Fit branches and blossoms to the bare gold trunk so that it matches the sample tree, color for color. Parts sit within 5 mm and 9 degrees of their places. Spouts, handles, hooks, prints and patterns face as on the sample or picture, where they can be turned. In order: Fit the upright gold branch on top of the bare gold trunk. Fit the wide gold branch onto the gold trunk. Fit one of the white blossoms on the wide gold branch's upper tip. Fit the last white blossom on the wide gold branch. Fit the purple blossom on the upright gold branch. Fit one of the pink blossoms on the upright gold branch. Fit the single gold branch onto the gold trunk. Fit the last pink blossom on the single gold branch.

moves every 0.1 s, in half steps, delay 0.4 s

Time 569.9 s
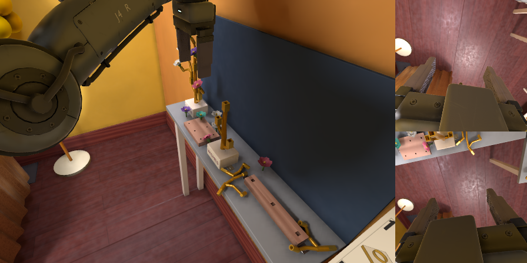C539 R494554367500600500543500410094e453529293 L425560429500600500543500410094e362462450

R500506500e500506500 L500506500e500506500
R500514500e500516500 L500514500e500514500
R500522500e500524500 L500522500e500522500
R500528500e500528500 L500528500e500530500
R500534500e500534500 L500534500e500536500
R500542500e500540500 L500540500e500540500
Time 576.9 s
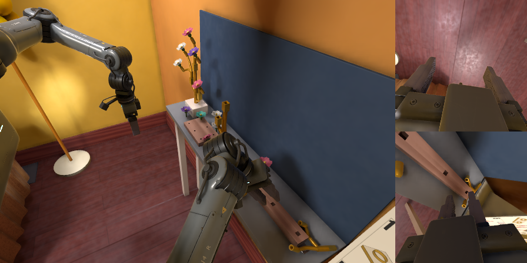C539 R546632330565575490575434495028e479608254 L425645429500600500543500410094e361547450

R521500486474474501500
R519500484476474502500
R518502483476474502500
R518504486475474504500
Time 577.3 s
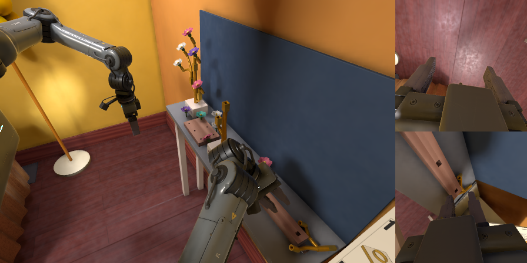C539 R550632326568573490573435520028e481607251 L425645429500600500543500410094e361547450

R518502486475474504500
R517502488476472505500
R515504486475472506500
R515504486475474506500
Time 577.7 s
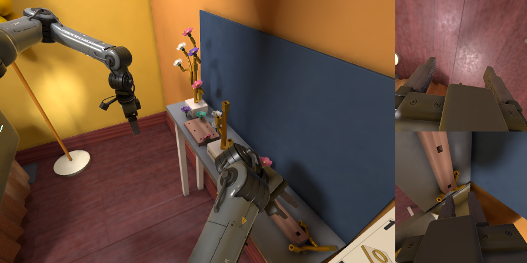C539 R554633323569572489567442547028e483605249 L425645429500600500543500410094e361547450

R517504488478474506500
R515504486477472508500
R514504488477472508500
R513504490478472509500
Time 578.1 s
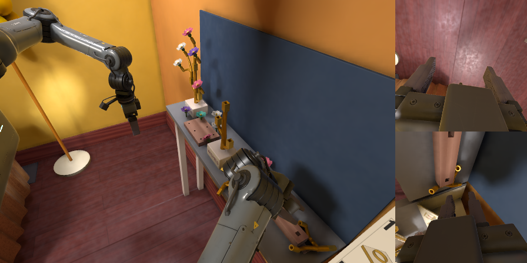C539 R558633319568573490557457570028e484603249 L425645429500600500543500410094e361547450

R514506488478472509500
R513506490478472509500
R514506488478474509500
R514508488478472509500
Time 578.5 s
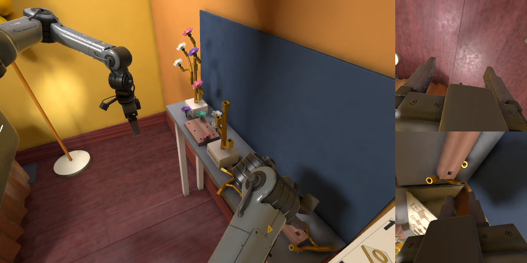C539 R561634317566575491542474587028e486601248 L425645429500600500543500410094e361547450

R514510488480472510500
R514508488480472510500
R513510490480472510500e512484501
R516516489482472511500e513484500
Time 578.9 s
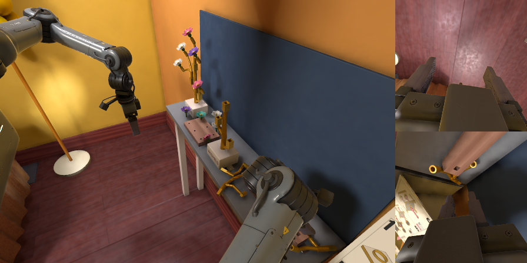C539 R564636314562578492523491597028e489598249 L425645429500600500543500410094e361547450

R526534492488480509500
R535546494494490505500
R532544494
R522536497
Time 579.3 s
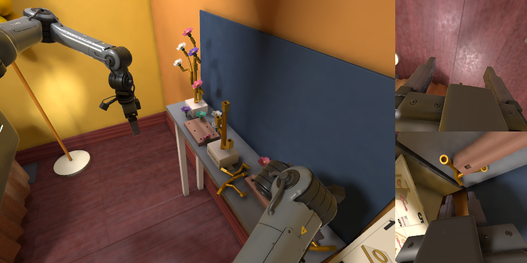C539 R568638311557582493498510599028e493593248 L425645429500600500543500410094e361547450

R511520498501500498500
hold
hold
R507508500
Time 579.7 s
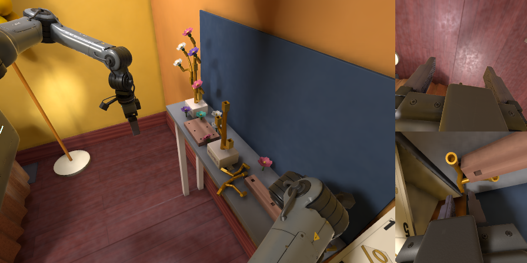C539 R574646309554584493490515598028e495590248 L425645429500600500543500410094e361547450

R513518500
R516522499
R516524499500500500472
R514520498
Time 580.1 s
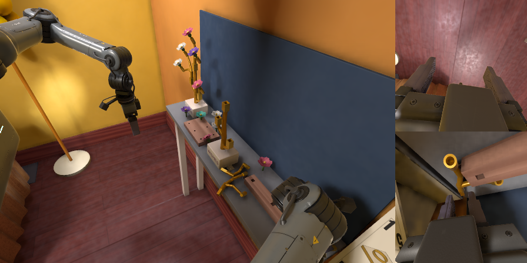C539 R575649309555584493490514598028e495590248 L425645429500600500543500410094e361547450

R510516500
R506508499
hold
R500500500
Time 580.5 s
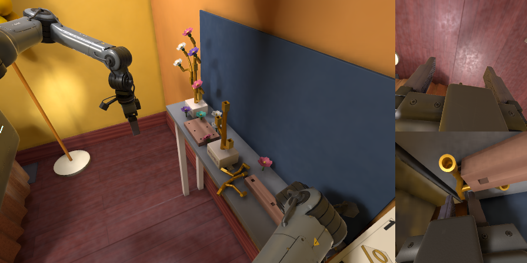C539 R579654309554584493491514599028e495589249 L425645429500600500543500410094e361547450

hold
hold
hold
R500484500
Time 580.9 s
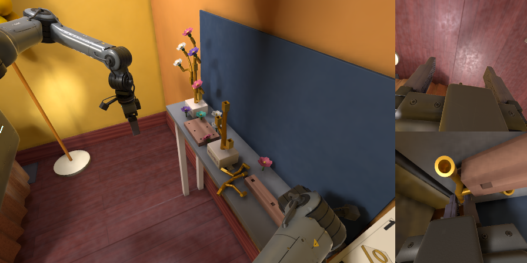C539 R580656309555583493491514599013e495589250 L425645429500600500543500410094e361547450

R499466502502500501500
R494462508508506499500
R488466516516514499500
R481472526521518498500
R480474530527520498500
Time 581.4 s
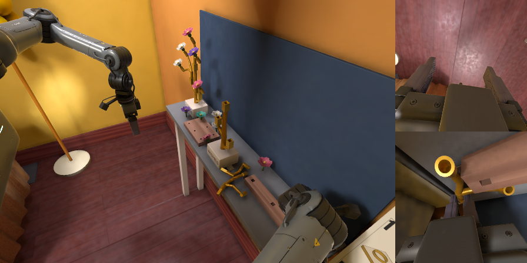C539 R580653309555584493491514599013e496588250 L425645429500600500543500410094e361547450

R478478529528522499500
R480478527527524500500
R480480530527524500500
R482480531528522499500
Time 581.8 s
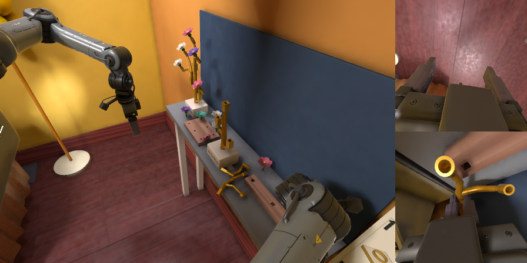C539 R576645314556583500503498600013e494591248 L425645429500600500543500410094e361547450

R480480530528522499500
R478480529527522500500
R480480530527522500500
R480480530529524502500
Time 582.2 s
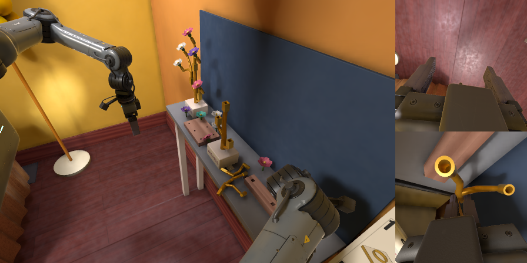C539 R572641320556582507519479596013e492595249 L425645429500600500543500410094e361547450

R480480530529524502500
R480480530528522503500
R480480530528522503500e476524512
R480478530529522502500
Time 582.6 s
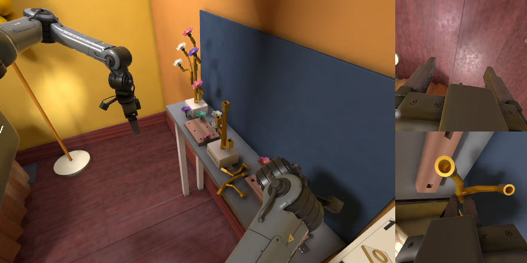C539 R568637327559580514535459584013e488599249 L425645429500600500543500410094e361547450

R478478529528522503500
R478480529528522503500
R480478530528522503500
R479478532528522503500
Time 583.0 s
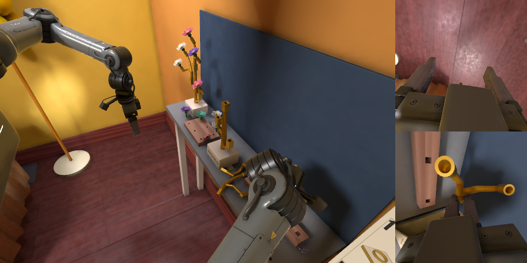C539 R564632333560577521550443566013e483605252 L425645429500600500543500410094e361547450

R479476532528522503500
R477478530528522506500
R476478532528522506500
R478476533528522506500
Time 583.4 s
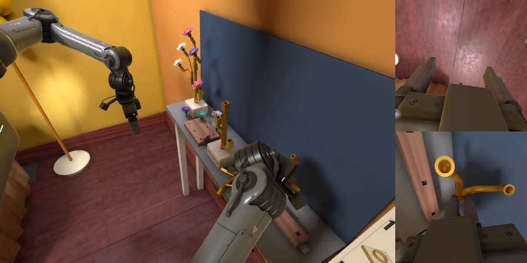C539 R559627340563573527560433543013e479608254 L425645429500600500543500410094e361547450

R479476532528522506500
R476476532528520506500
R475474534527520508500
R475474534527522508500
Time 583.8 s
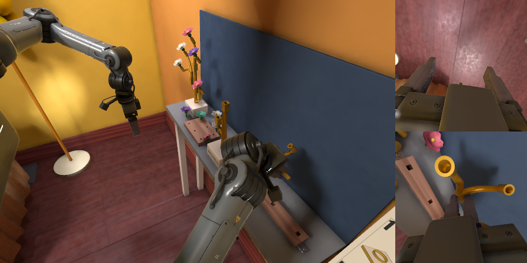C539 R554622347565569531568429516013e476611256 L425645429500600500543500410094e361547450

R476472535527522508500
R475472534528520509500
R472472537528520509500
R470472537527522510500
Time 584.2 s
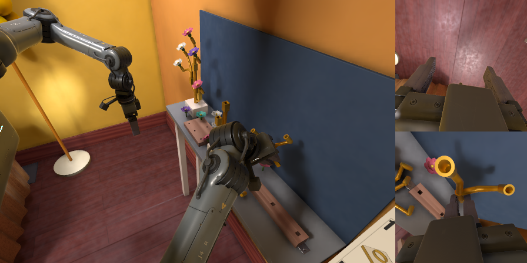C539 R549616355567566535572432489013e475611259 L425645429500600500543500410094e361547450

R472470537527522510500
R471468538527520510500
R468466539526520512500
R467466540525522514500
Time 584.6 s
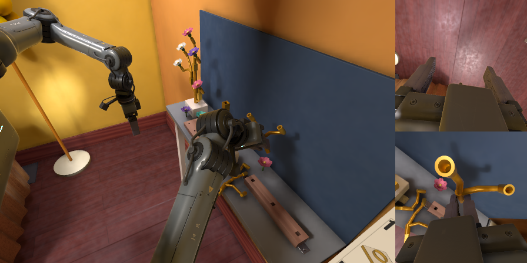C539 R542609364569562537572444460013e477610264 L425645429500600500543500410094e361547450

R465464544523522512500
R464462545523524512500
R461460546522524514500
R460458547522524514500
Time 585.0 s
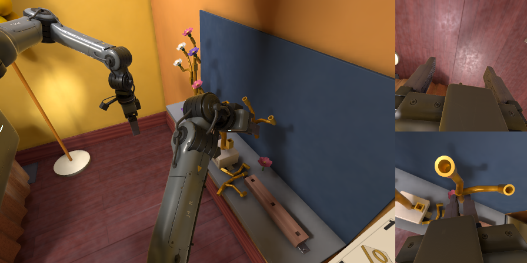C539 R536603371570560539569458441013e478607269 L425645429500600500543500410094e361547450

R457454550519526514500
R456454549516526515500
R460462543518526513500
R466474535516524512500
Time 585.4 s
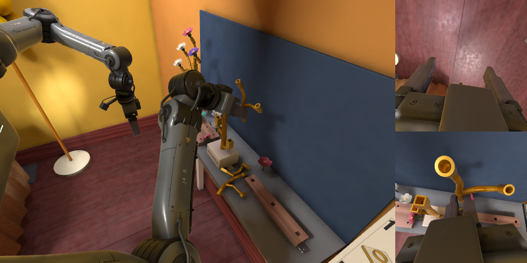C539 R528594382571561536559477423013e482600279 L425645429500600500543500410094e361547450

R480490523511516508500
R490506513508508503500
R496508505504504501500
hold
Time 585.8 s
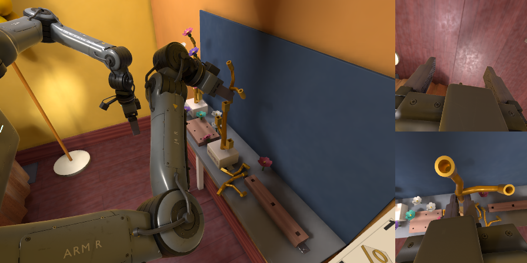C539 R519586392571563531544494410013e483589293 L425645429500600500543500410094e362547450

hold
hold
R501508498500498500500
R501514498501496498500
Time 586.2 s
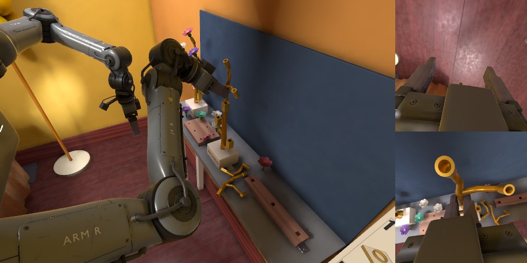C539 R517586395571564529538500407013e483587297 L425645429500600500543500410094e361547450

R500514500
R500514500
R500516500
R500520500
R500526500
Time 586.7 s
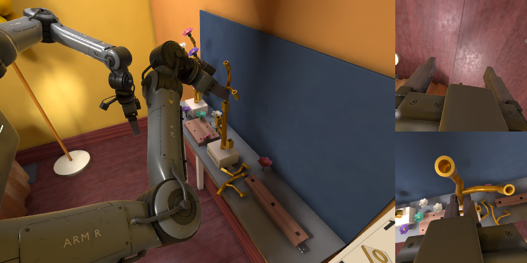C539 R517587394571563531539500408013e482588296 L425645429500600500543500410094e361547450

R500530500
R500524500
R500516500
hold
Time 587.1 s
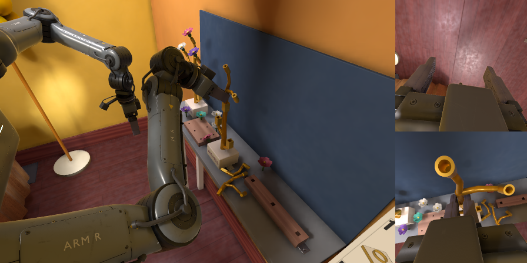C539 R517590395572562531539501408013e482589295 L425645429500600500543500410094e361547450

hold
R500516500
R500522500
R500520500
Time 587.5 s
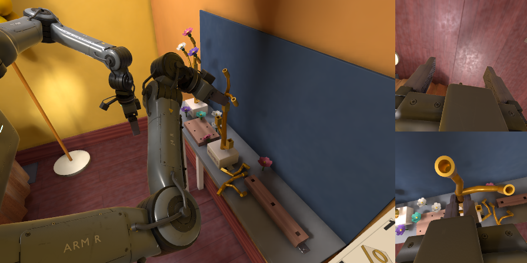C539 R517593395572562531539501408013e482590295 L425645429500600500543500410094e361547450

hold
R500510500496500505500
R500502500
hold
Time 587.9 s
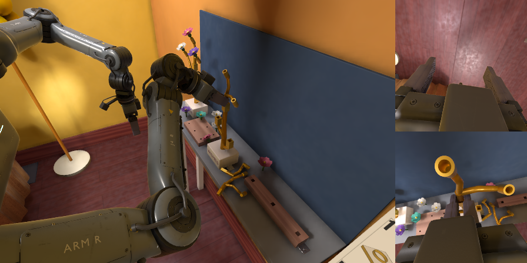C539 R517593395572562532539501408013e482590294 L425645429500600500543500410094e361547450

R500504500499500502519
hold
hold
hold
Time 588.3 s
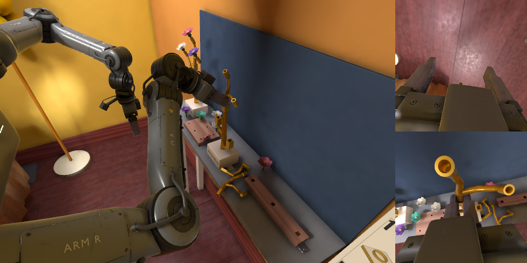C539 R517593395571563531539501408013e482590295 L425645429500600500543500410094e361547450

hold
hold
hold
hold
hold
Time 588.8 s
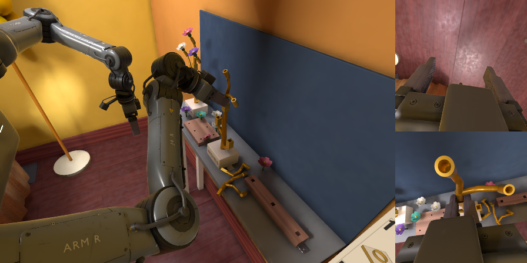C539 R517594394571563530539500408028e481591295 L425645429500600500543500410094e361547450

hold
R489490494 L514500491500504500460
R475476486 L532500481498508499460
R465462474500500497500 L554502468500516497460
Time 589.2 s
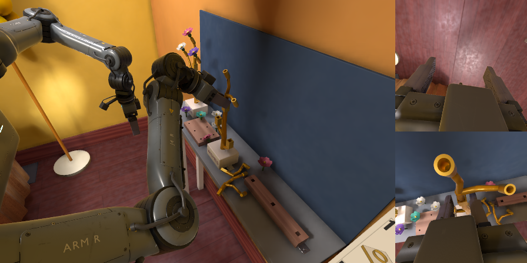C539 R517594395571564530539500408032e481591295 L425645429500600500543500410094e361547450

R463456460503500492500 L568502459500526497500
R482466441508498483500 L580502450500532497460
R506482425510496473500 L584500445501532496460
R527498418510490470500 L584498441502534494470e594496485
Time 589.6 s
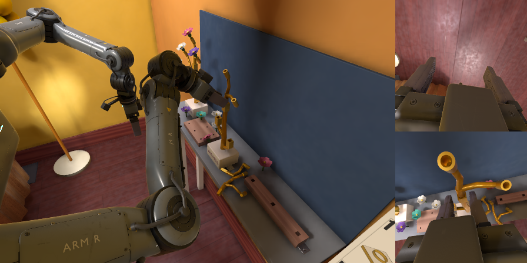C539 R514591393571564531539501408032e482589294 L428645427500600499540499408094e365547450

R538506419509486472500 L583498442502534494500
R543512422505480474500 L580496443503534492500
R545516424501474478500 L576494442505534494500
R540520427498472486500e479546354 L572494444506532495500
